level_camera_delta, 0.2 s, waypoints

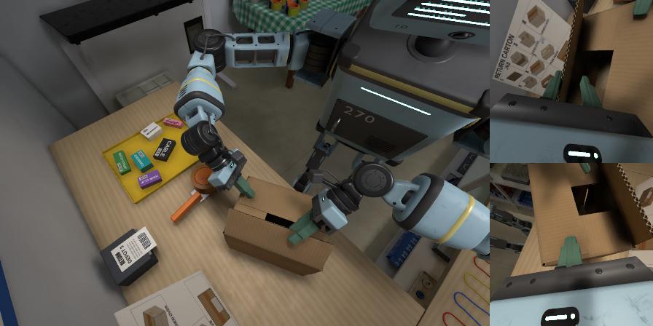R 16 573 248, 60 70 -40, -40 -18 -90, 0. L 122 533 128, -68 63 -38, 25 68 69, 37. Base. Camera 782, 0 85 52, 100 0 0

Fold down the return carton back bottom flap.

R500505500501500500501 L500501501500500500499
